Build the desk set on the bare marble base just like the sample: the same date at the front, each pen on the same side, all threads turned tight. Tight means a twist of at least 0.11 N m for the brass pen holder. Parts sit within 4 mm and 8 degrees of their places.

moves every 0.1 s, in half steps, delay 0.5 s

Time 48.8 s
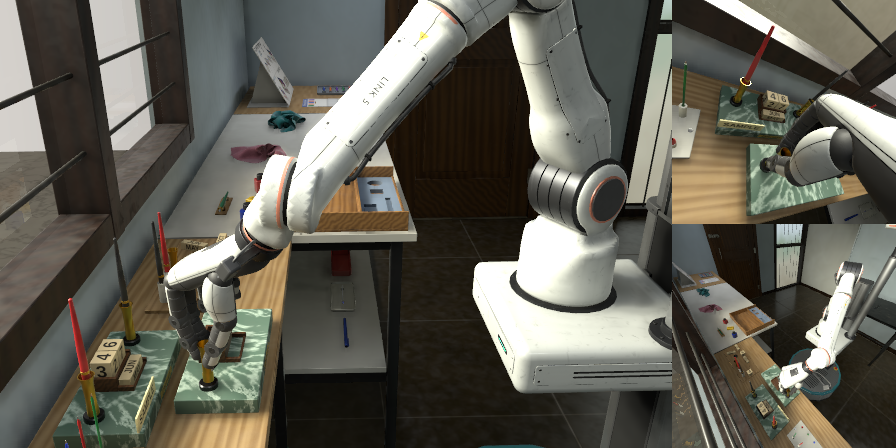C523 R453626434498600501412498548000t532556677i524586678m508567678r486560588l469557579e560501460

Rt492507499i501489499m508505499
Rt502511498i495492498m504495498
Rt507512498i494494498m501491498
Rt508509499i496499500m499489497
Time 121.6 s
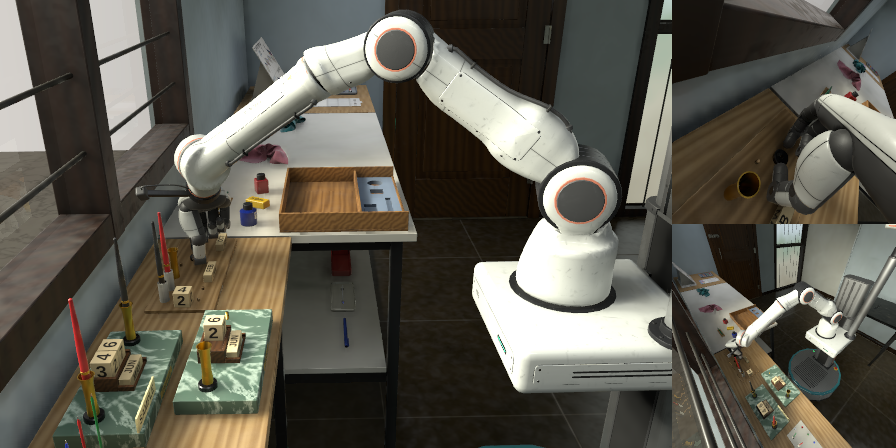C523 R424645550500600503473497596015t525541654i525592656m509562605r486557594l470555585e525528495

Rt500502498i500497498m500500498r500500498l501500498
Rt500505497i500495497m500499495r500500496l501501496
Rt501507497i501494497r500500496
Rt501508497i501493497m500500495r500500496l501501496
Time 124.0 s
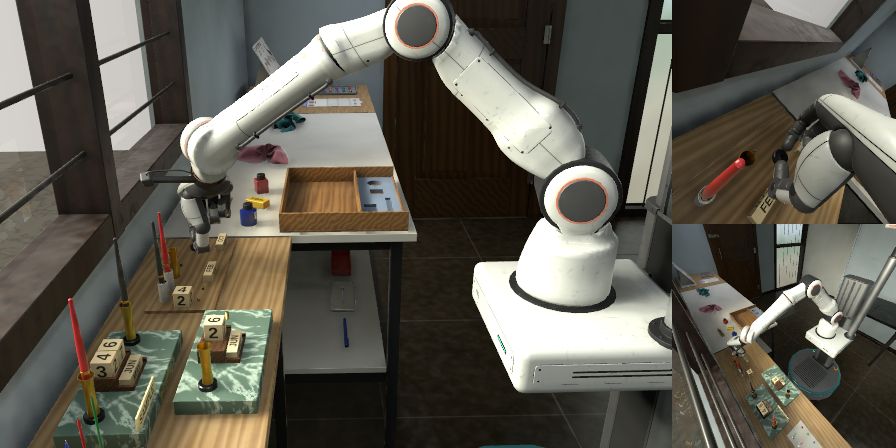C523 R428634540499600503464497593009t525545654i525586656m509564589r486560580l469560572e533518491

R542494398498480498500
R542500400498480498500
R542506404498480498500
R536512417498482498500
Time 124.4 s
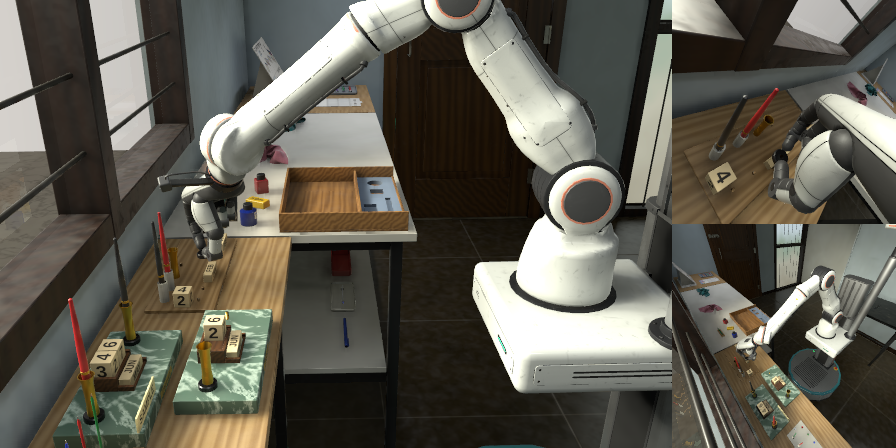C523 R437629518498600503450496587009t525545654i525586656m509564589r486560580l469560572e544508482

R529516433496484498500
R520522455496488498500
R513522473498490498500
R507518488
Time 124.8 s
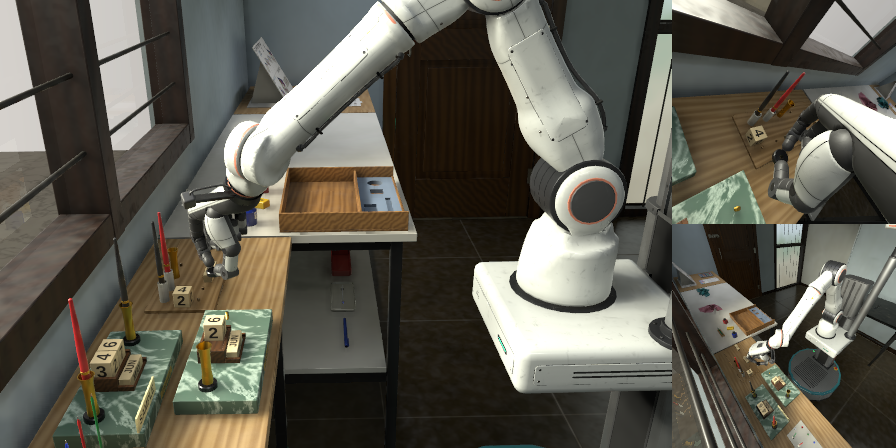C523 R446628496498600504438496579009t525545654i525586656m509564589r486560580l469560572e553502476

R502510496498498500500
hold
hold
hold
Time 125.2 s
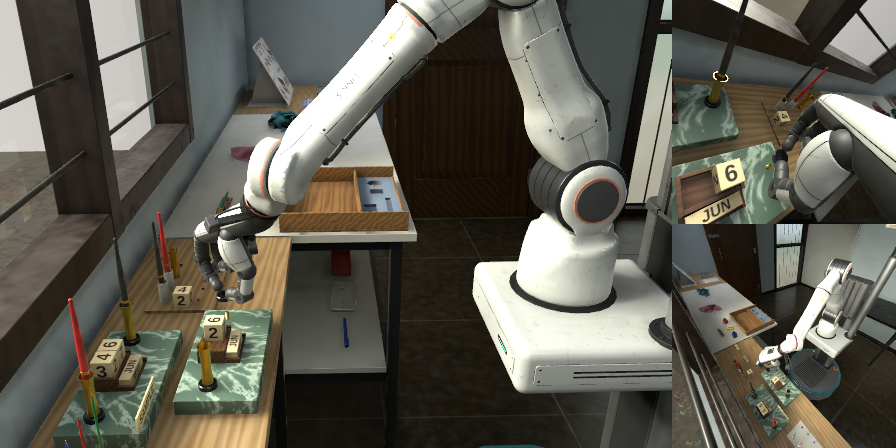C523 R452631481499600503430497571009t525545654i525586656m509564589r486560580l469560572e557500472

hold
hold
R502498502
hold
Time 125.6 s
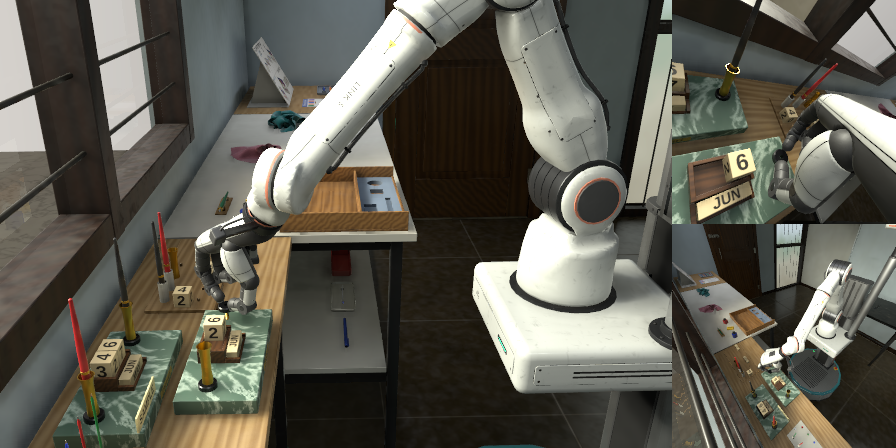C523 R452634480499600502428498569009t525545654i525586656m509564589r486560580l469560572e556501471

hold
R502498502
hold
R502500502
R502502504500500502500
R502504508
R502506506
R502510502
R502510500t500507498i501492497r499501499
R502510500
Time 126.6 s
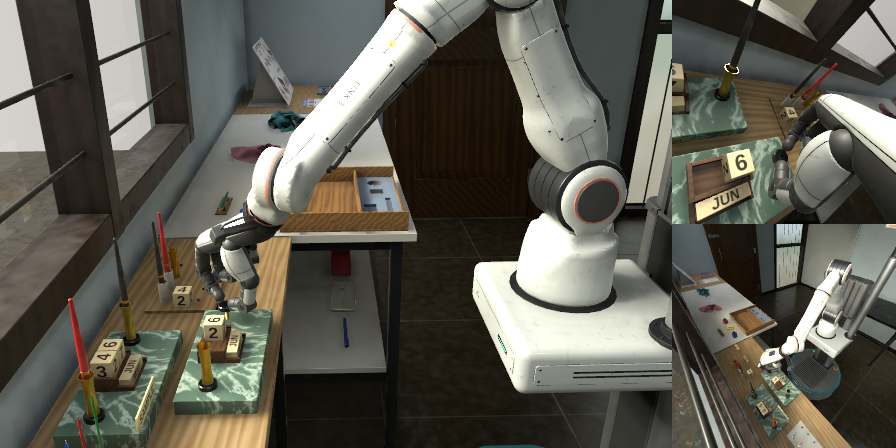C523 R452634480499600502428498569009t525545654i525586656m509564589r486560580l469560572e556501472

R502510502
R502510502
R502510500
R502508500
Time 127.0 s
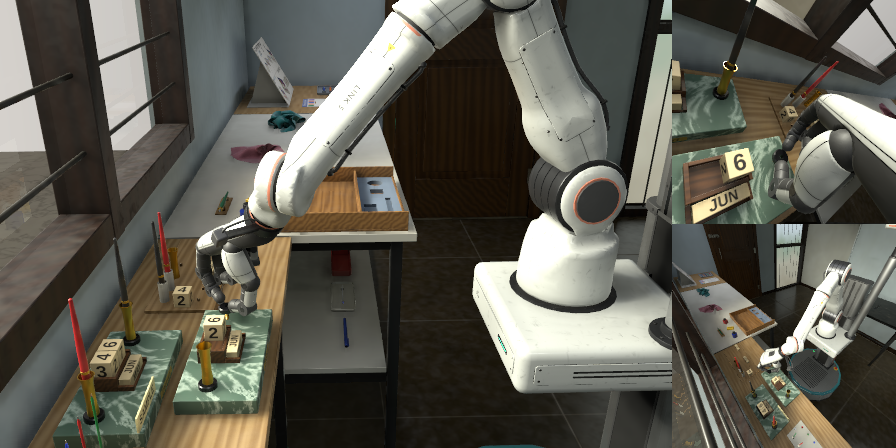C523 R452636481498600502428497569009t525545654i525586656m509564589r486560580l469560572e555501472

R502504500
hold
hold
Rt500506498i501494497
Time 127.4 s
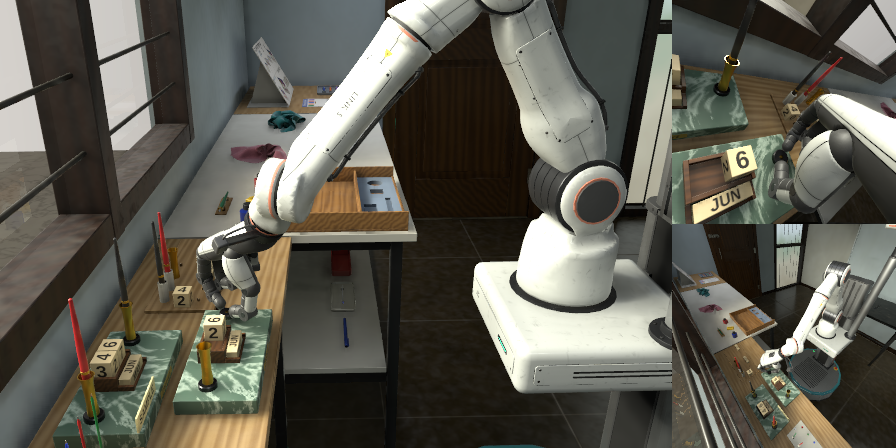C523 R452639481498600502428497569009t524545655i525586657m509564589r485561579l469560572e554502472

Rt500502499i500498499
Rt500499500i500501500
Rt500498500
Rt500497500i500502500
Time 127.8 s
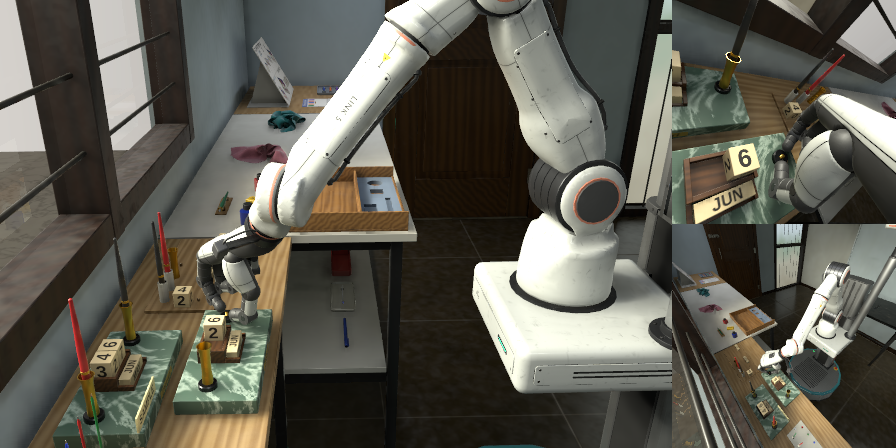C523 R452640481498600502428497569009t524545655i525586657m509564589r485561579l469560572e553503471

Rt500496500i499505500m500499503r500499502l500499502
Rt500498500m500499508r500499505l501498505
Rm500498510r500498505l502496506
R502496502m500499510r500498509l501499505
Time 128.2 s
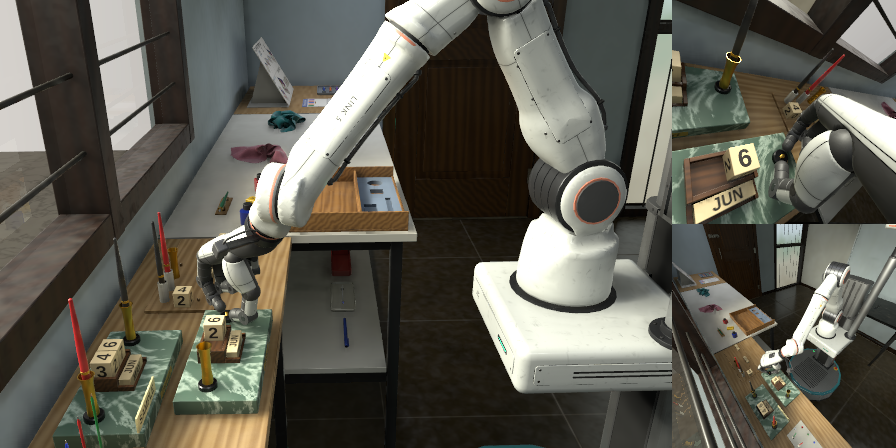C523 R452640481498600502428497569009t524544655i525587657m509564589r485561579l469560572e553503471

R502492502m500500507r500500506l500500505
R502488502m500500503r500501505l500500504
R500478500m500501502r500500503
R498466502500504502500m500500502l501500502
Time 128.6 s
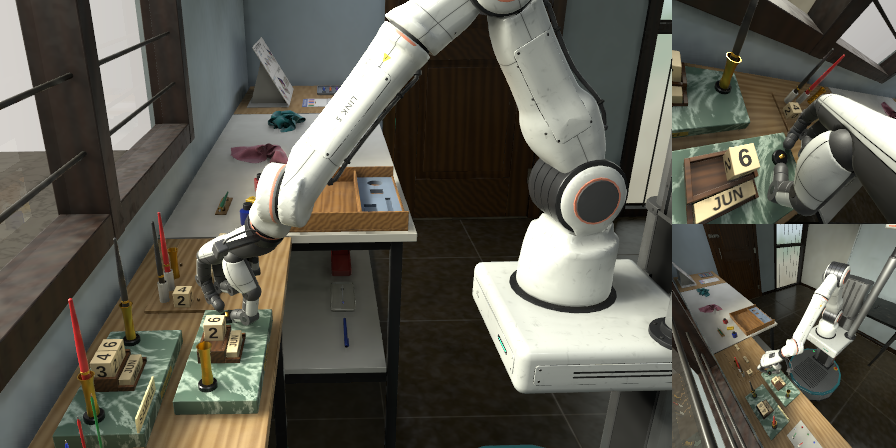C523 R452640481498600502428497569015t524541655i524591657m509562595r485559583l469558575e553503471

R491458512496516504500r500499502l501500502
R483456521494526508500t500498500i500503500r500499502
R473462529492530510500t499494500i499506500l501499501
R467472531492532510500
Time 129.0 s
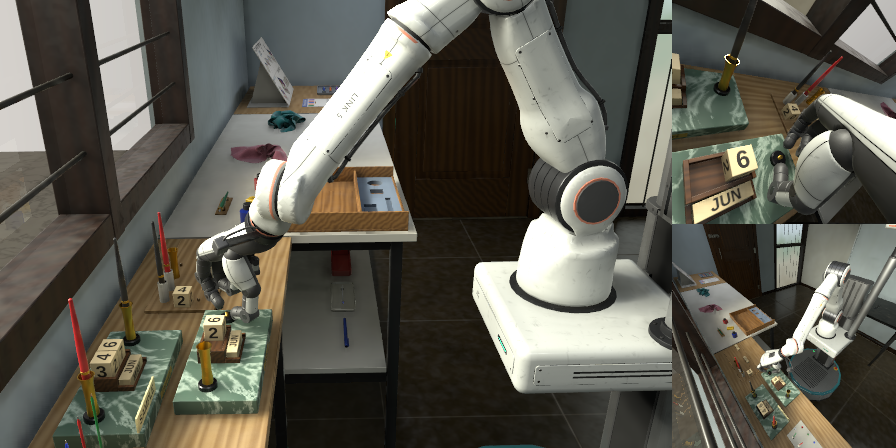C523 R452638481498600502428497569015t524541655i524592657m509561603r486559591l469556582e554502472

R465482532493534512500t500496500
R464486534495534512500
R464492534495534512500
R462496534495532514500
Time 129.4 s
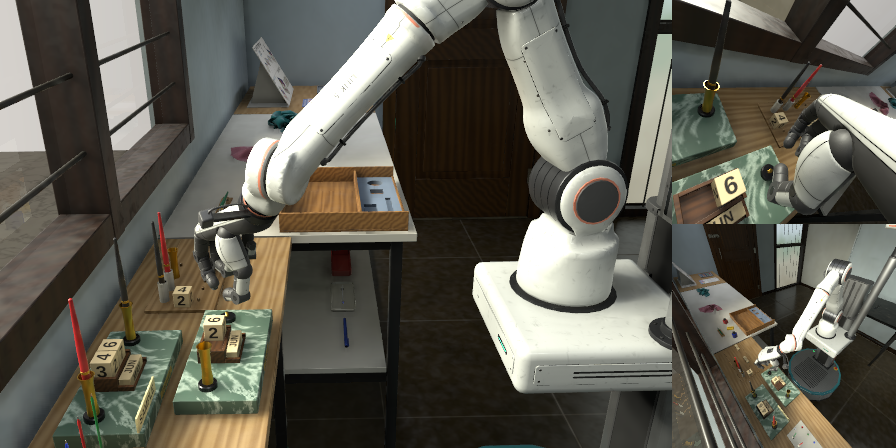C523 R449629484494600499438497578017t524540655i524594657m509561605r486557593l470556584e557501472

R465504532497532514500i500500499
R465508532499534514500
R469516529499532514500
R471524527499530512500
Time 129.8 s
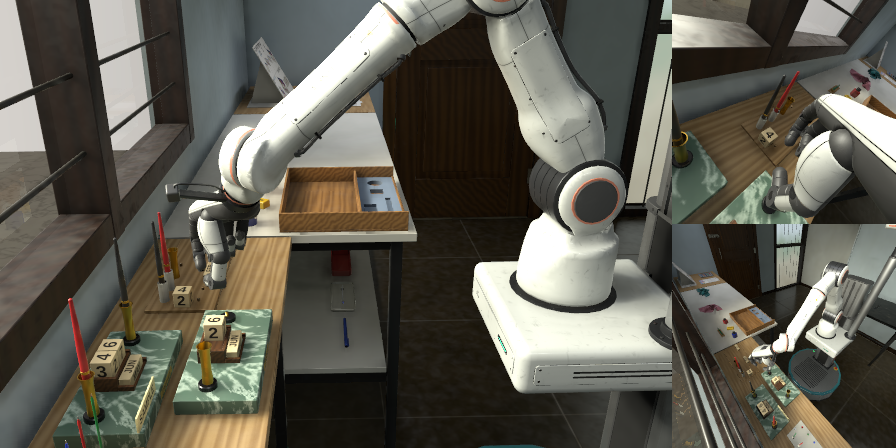C523 R440626491485599497460497592024t523535655i524598657m509561605r486557594l470555584e552503473

R479528519500526510500
R490526510500518508500
R498518504502510506500
R500508502
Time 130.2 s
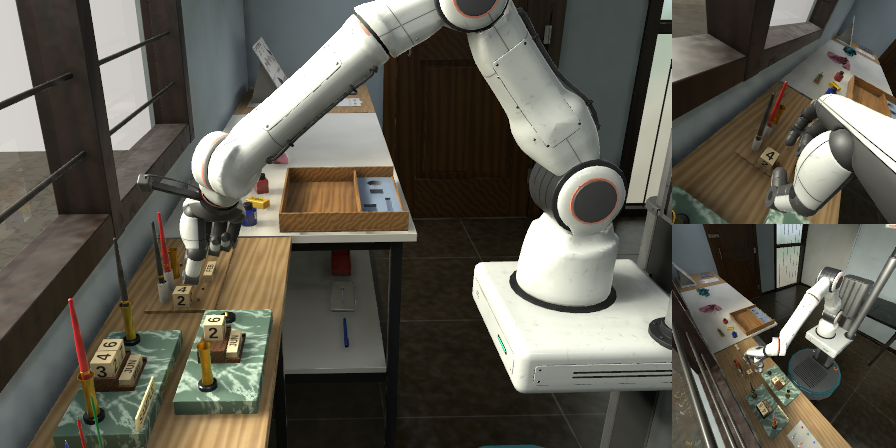C523 R431627498475597499485497599024t524534655i524598656m509561605r486557594l470555584e544508473

R502504500500500500500
R502500500
hold
hold
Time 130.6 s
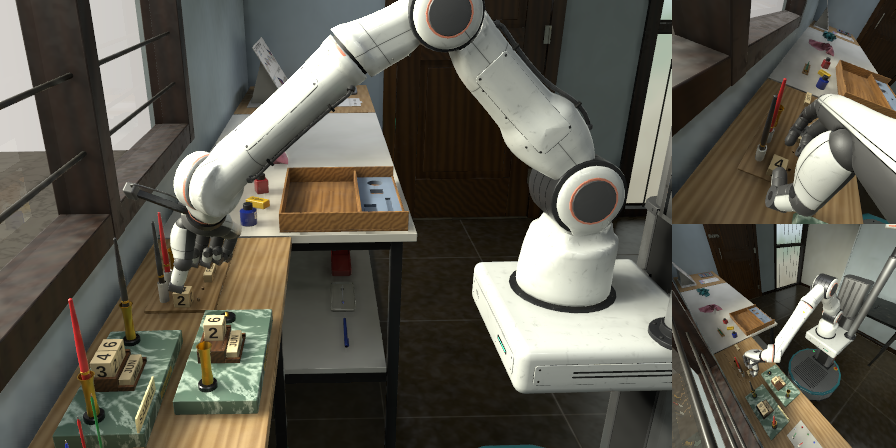C523 R427633501468595503502497600024t524535655i524598656m509561605r486557594l470555584e536514473

R502508500
R502518500
R502524500
R502524500
R502522500
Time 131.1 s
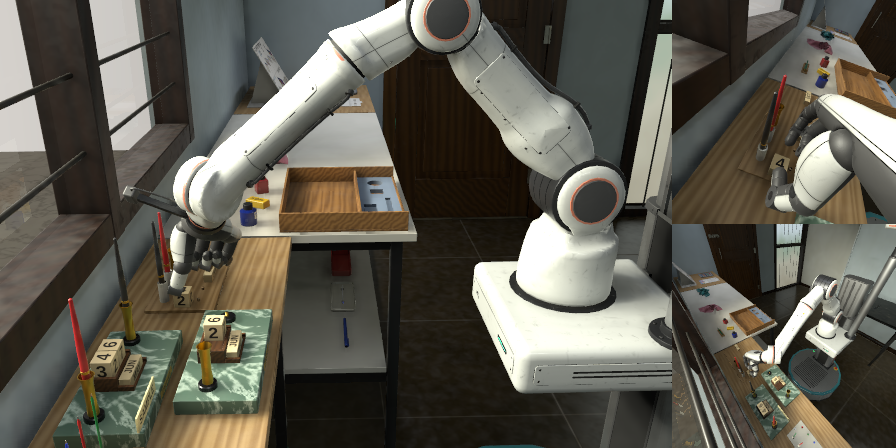C523 R427634501468595504502497600024t524534655i524598656m509561605r486557594l470555584e535515473

R502518500t500504500i500498500
R502512500t501509500i501492501
R502508502t500505500i500496500
Rt500502499i500498499m500500499r500500499
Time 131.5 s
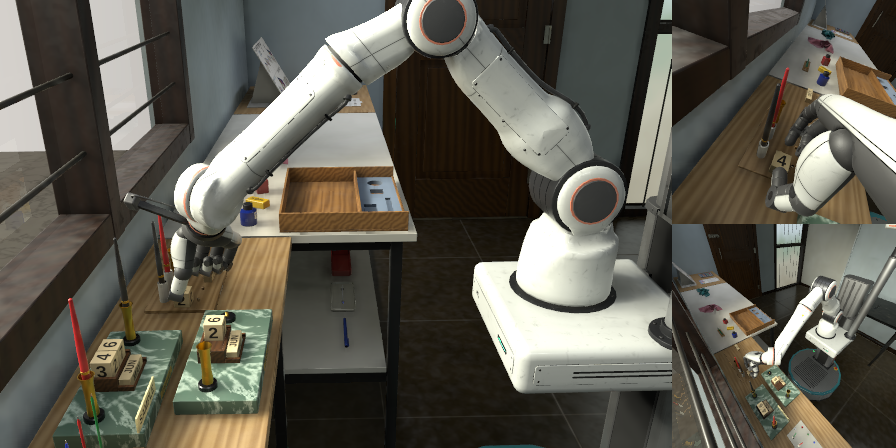C523 R427637501468595504502497600024t524535655i524598656m509561605r486557594l470555584e534516473

Rt500497500i501497500m500501500r500501500
R502500500t500501500i500496500r500500501
Rt500503500i500496500m500500501r500500501
Rt500505500i500496500
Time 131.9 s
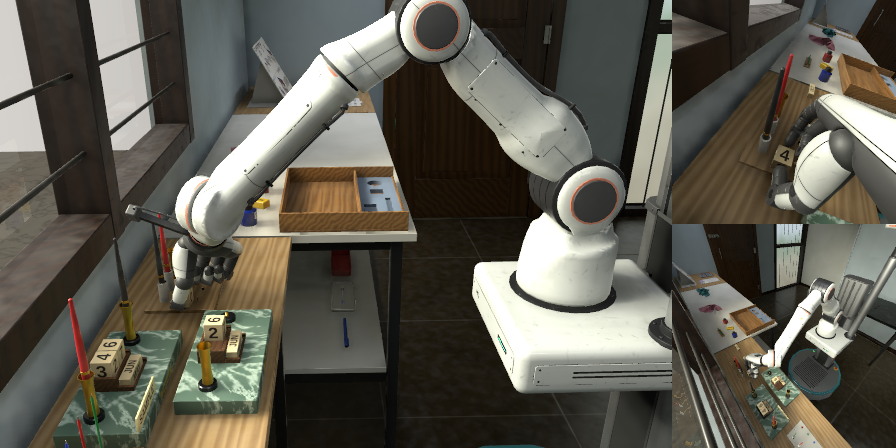C523 R427642501468595504502497600018t524539655i524595656m509561605r486557594l470555584e532518472

Rt500502499i500498499r500500499
R502496500t501505498i501494497m500500496r500500496l500501497
R502494500t501509496i502491495m500499495l501500496
R502488500i502491496m500500495r500500496l501501496
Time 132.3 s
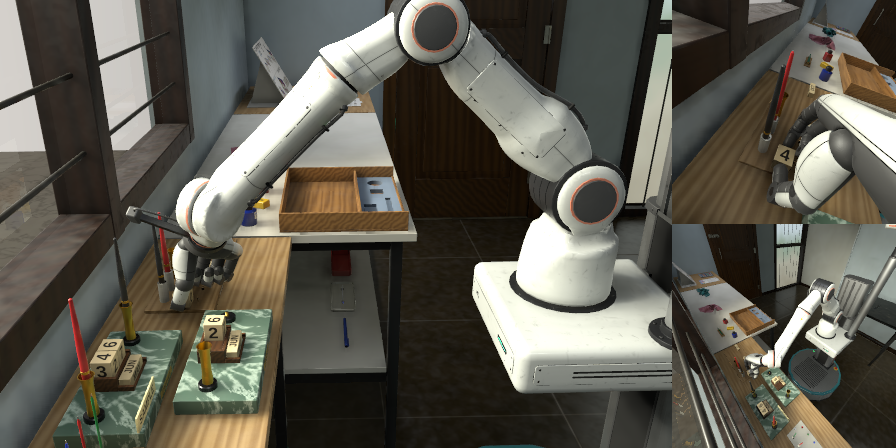C523 R427642501468595504502497600015t524540655i525591657m509562605r486557594l470555584e531518472

R502476500500498502500t501510497i502490497m500500495r500500496l501501496
R504462500502496504500m500500495r500500496
R506452494510488508500m500500496r500501496l500501497
R511450488517480515500m500500496r500501496l500501497
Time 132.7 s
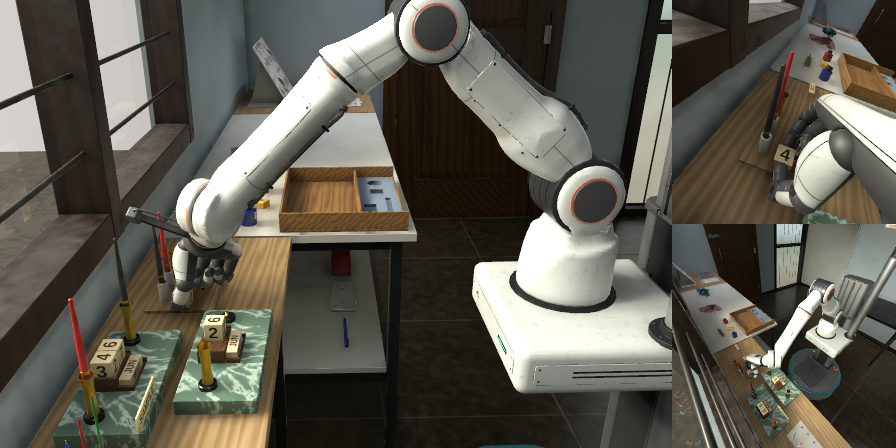C523 R427642501468595504502497600012t524542654i525589656m509562603r486557592l470556582e531518472

R515454483519474519500t501510496m500500496r500501496l500501497
R517458479517472519500m500500496r500501496l500501497
R517464477513470517500
R517466475511468517500m500502498r499502498l500501498
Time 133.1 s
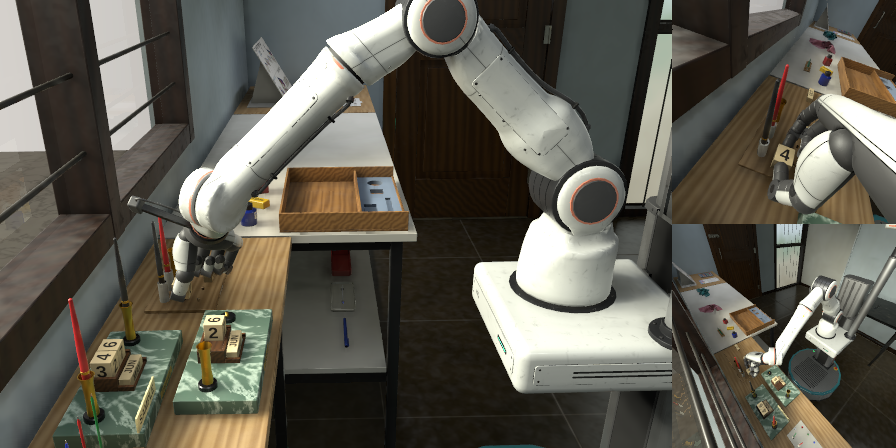C523 R427636501466594504500495600011t524543654i525588656m509561596r486557587l470557578e534516472

R519470473507468516500
R519472471503468516500
R521476471501466514500m500501499r500502499
R521478471497464514500
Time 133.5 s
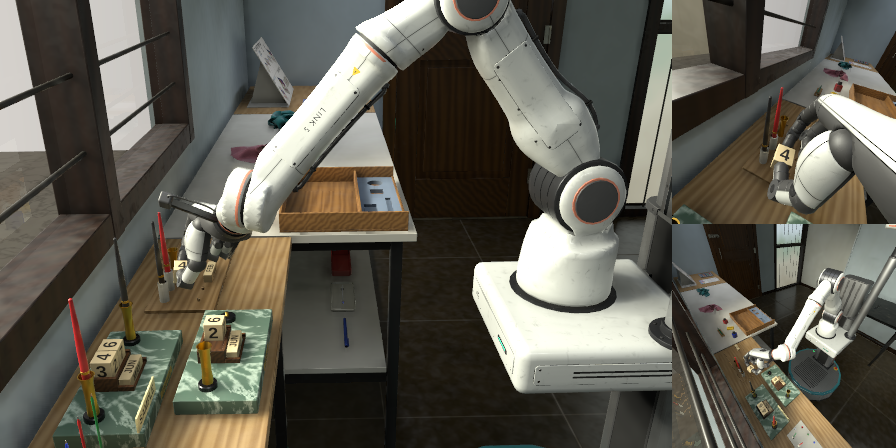C523 R429627497453588508482481596011t524543654i526588656m509561591r486558582l469559574e543508471

R521478469495464512500
R521480469494466510500
R519482469492466506500
R517486469492466504500
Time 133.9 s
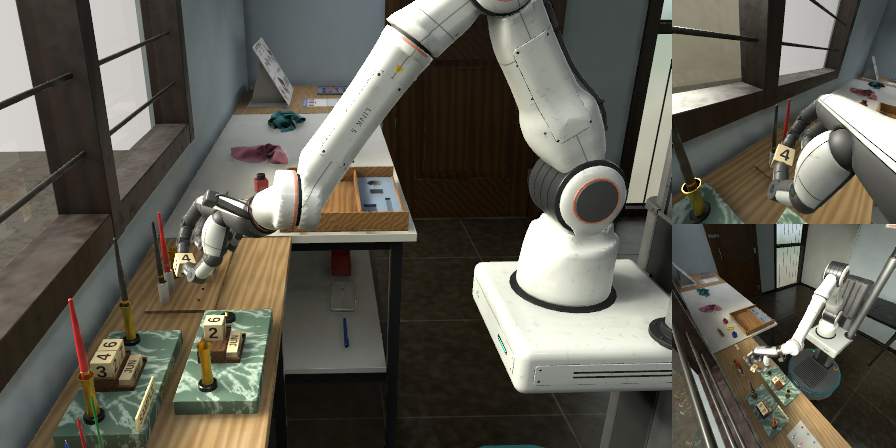C523 R432620490442582500461473588012t524543654i526588656m509563590r486560580l469559572e553502472

R517488469492468502500
R517490467492468500500
R515490467492468496500
R515494467494470494500
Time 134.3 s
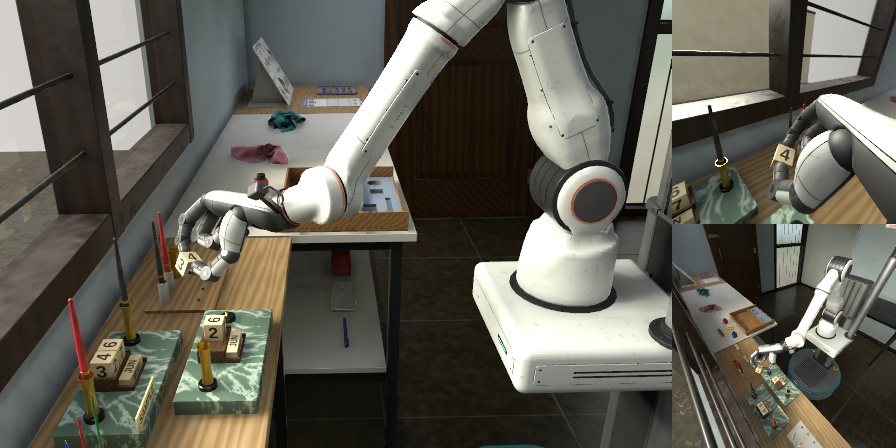C523 R437616482439577482442471576012t524543654i526588656m509564589r486561580l469559572e561498475

R513496467498470492500
R513498467502470490500
R513500467505470488500
R511502466507470488500
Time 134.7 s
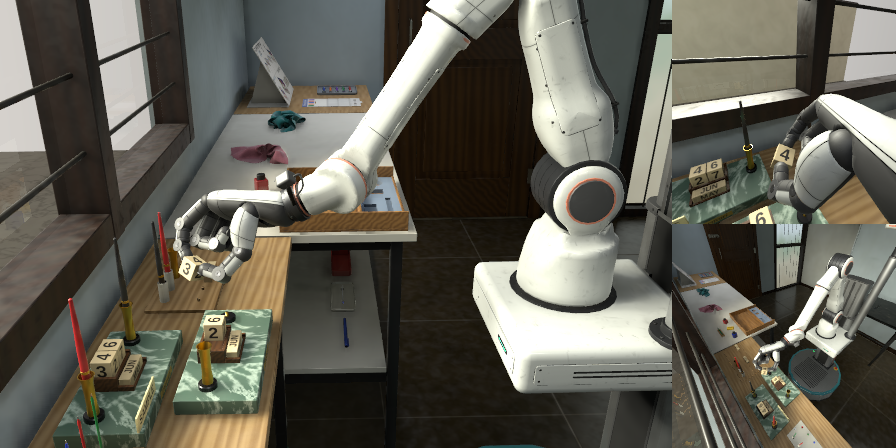C523 R441614473445575464425475561012t524543654i526588656m509564589r486561580l469559572e567496478

R510506464511470486500
R510512464513472487500
R510518464515472487500
R510524464519472487500
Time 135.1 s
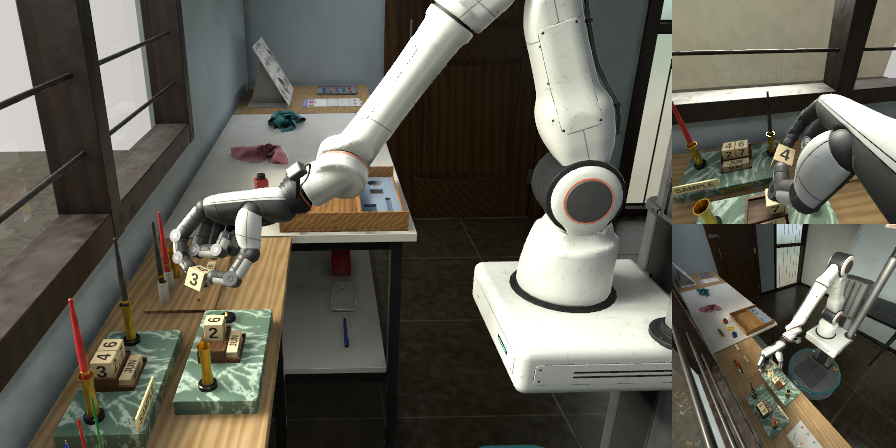C523 R445614465460579453412481543012t524543654i526588656m509564589r486561580l469559572e569496479

R509534468523474487500
R507542472523476487500
R505538484516482491500
R502530492510490492500
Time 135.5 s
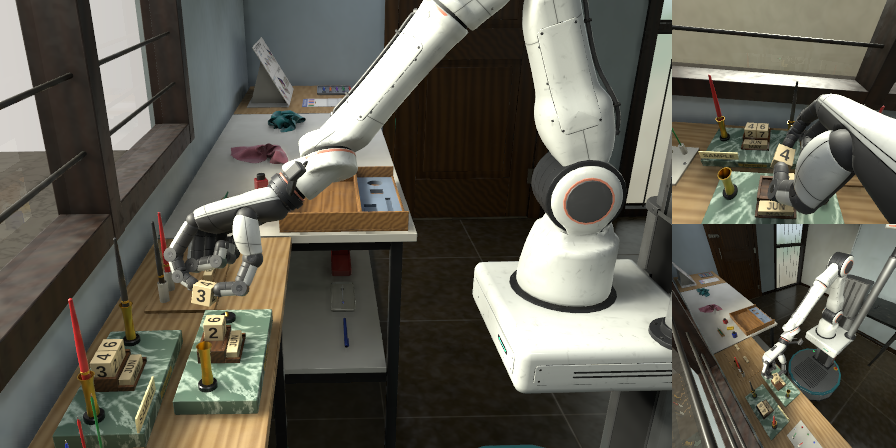C523 R448617457479586454403488522012t524543654i526588656m509564589r486561580l469559572e569496479

R502518498504496496500
R502508500502498498500
hold
R502500500
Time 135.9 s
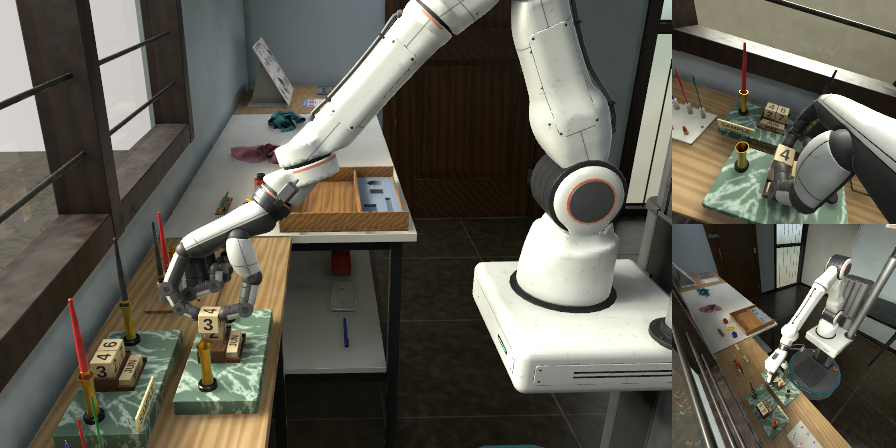C523 R451626451495594465400496503012t524543654i526588656m509564589r486561580l469559572e563498478

hold
hold
R502498502
R502500506496500502500
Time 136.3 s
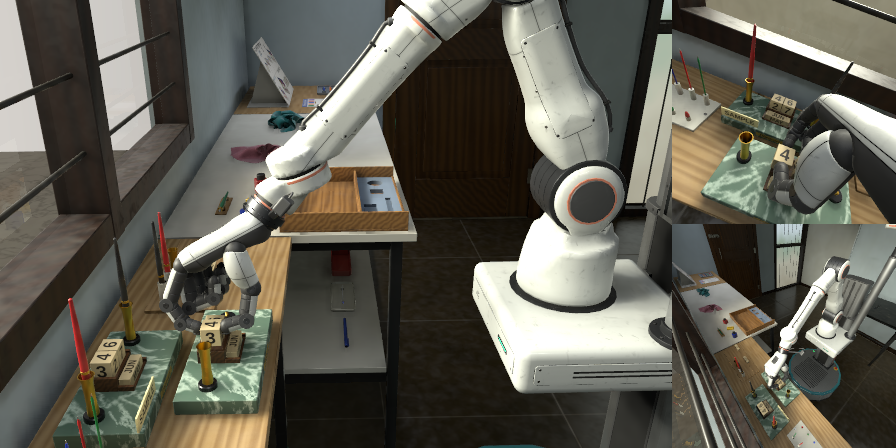C523 R451630450499595468400499499012t524543654i526588656m509564589r486561580l469559572e559499477

R502504510494500502500t502510497
R501504512494500502500
R499504512494500504500
R500506508
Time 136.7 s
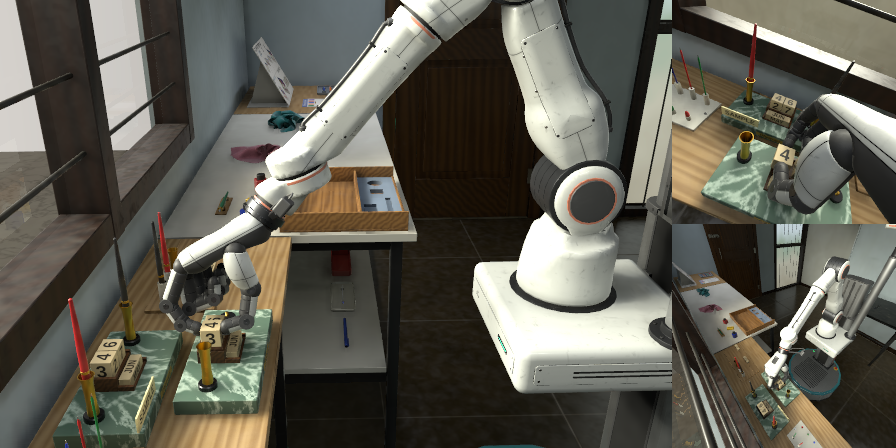C523 R451630450499595469400499499012t524543654i526588656m509564589r486561580l469559572e559499477

R500508504
R498506502
R498506502
R500506500
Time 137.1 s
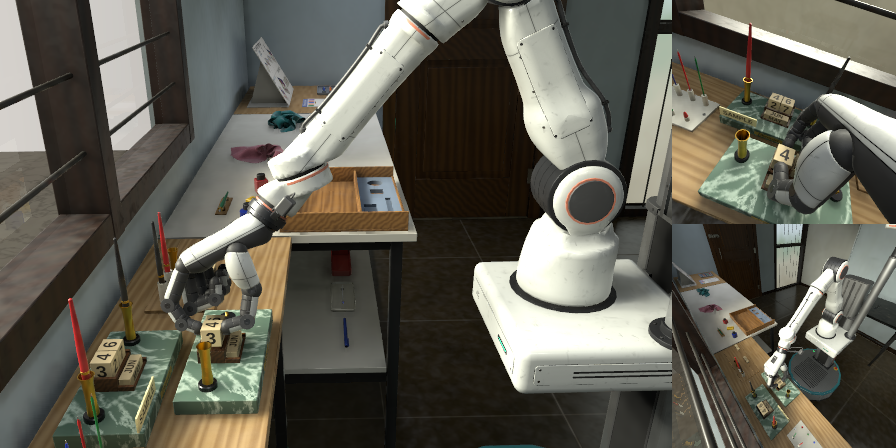C523 R451631452498594465400498499012t525543655i525588656m509564589r486561580l469559572e558500478

R502508498
R502498500
hold
hold
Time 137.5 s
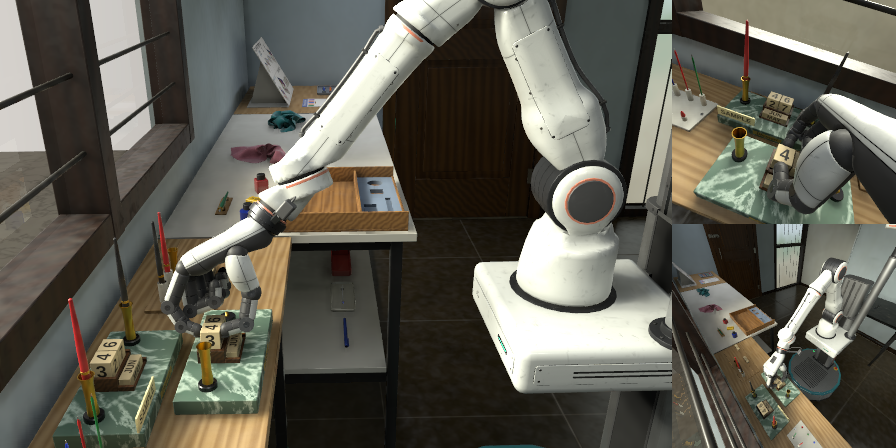C523 R450633453497593464400497499012t525543655i526588656m509564589r486561580l469559572e556501479

hold
hold
hold
hold
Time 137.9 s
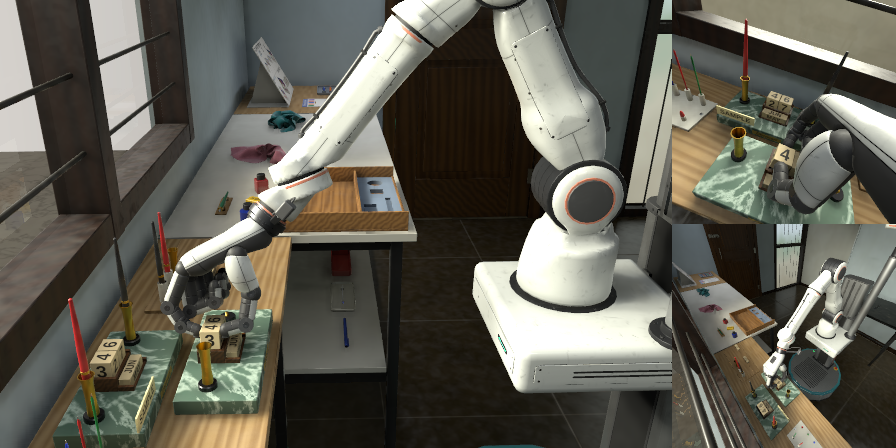C523 R450633453497593464400497499012t525543655i526588656m509564589r486561580l469559572e556501479

R500498498
hold
R502502500
R502504500
R502504500
R502502500
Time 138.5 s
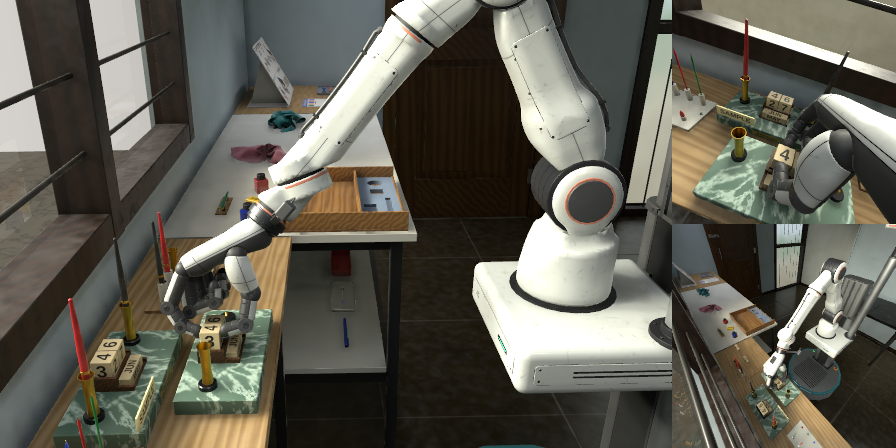C523 R450633453497593464400497500012t525543655i526588656m509564589r486561580l469559572e556501479

hold
hold
R502498500t501508497i501492496
Rt500503499i500496499
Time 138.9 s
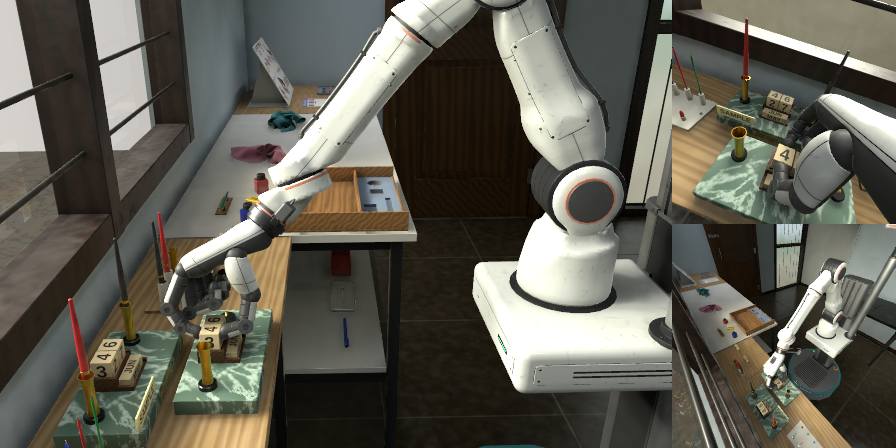C523 R450634452497593464400497500012t525543655i525588656m509564589r486561580l469559572e555501479

Rt500499500i500501500
R502496500t500499500
Rt500499500i500502500
Rt500498500i500502500
Rt500495500i500505499m500500501r500500501l500500501
